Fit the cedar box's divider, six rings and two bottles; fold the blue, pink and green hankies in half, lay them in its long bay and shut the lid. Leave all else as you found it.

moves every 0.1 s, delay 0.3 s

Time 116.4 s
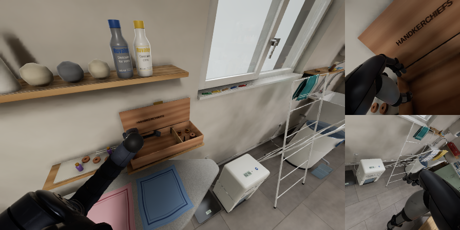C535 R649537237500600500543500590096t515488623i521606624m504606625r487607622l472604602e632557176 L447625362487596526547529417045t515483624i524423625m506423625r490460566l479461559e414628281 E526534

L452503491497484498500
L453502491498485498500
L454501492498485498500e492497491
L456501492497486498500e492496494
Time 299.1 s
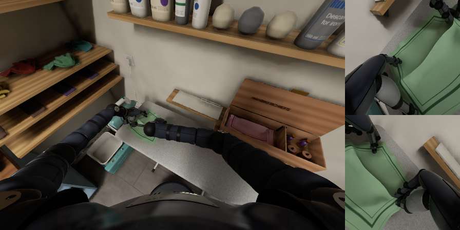C555 R481673342500600500523500597000t515536625i525549625m506550626r490543556l478542551e552611294 L442681365500600500424500435096t516519620i523389622m506384622r490460566l478461559e403608279 E500554

Lm500511503
Lt500498501m500507502
Lm500505502
R499500499 Li501496499m500505501
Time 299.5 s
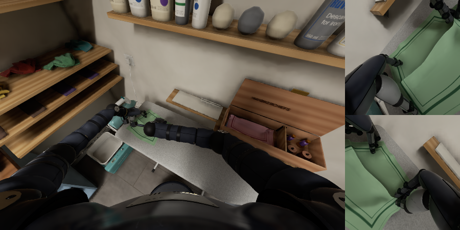C555 R481672342500600500523500597000t515536625i525549625m506550626r490543556l478542551e552611294 L442680365500600500424500435096t515514623i523397625m506390624r490460566l478461559e402608279 E500554

Lm500505501
R499500499 Lm500506501
R499500499
R499500498
Re499498502 Lm500505501
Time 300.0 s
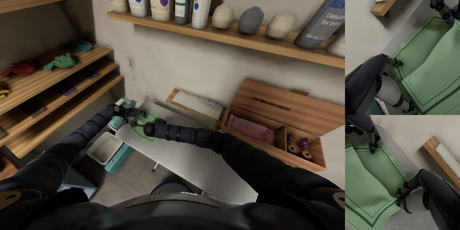C555 R480672342500600500523500597000t515536625i525549625m506550626r490543556l478542551e552611294 L442680365500600500424500435096t515512623i524396625m506392625r490460566l478461559e402608279 E500554

R499500499
hold
R499500499
hold
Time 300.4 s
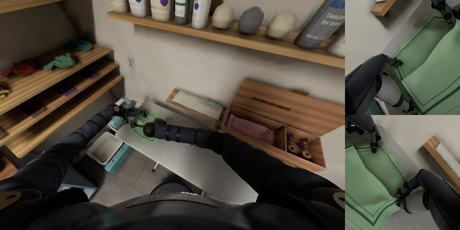C555 R480673341500600500523500597000t515536625i525549625m506550626r490543556l478542551e552611294 L442680365500600500424501435096t515512623i524395625m506393625r490460566l478461559e402608279 E500554

R499500499
R499500498
hold
hold
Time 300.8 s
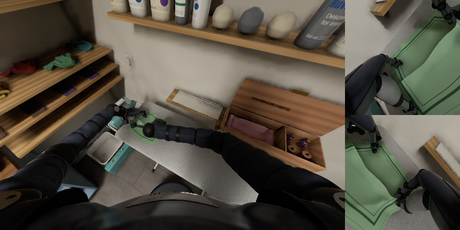C555 R480673341500600500523500597000t515536625i525549625m506550626r490543556l478542551e551611294 L442680365501600500424501435096t515512623i524395625m506394625r490460566l478461559e402608279 E500554

R499500499 L499503499
hold
R499500499
R499500499
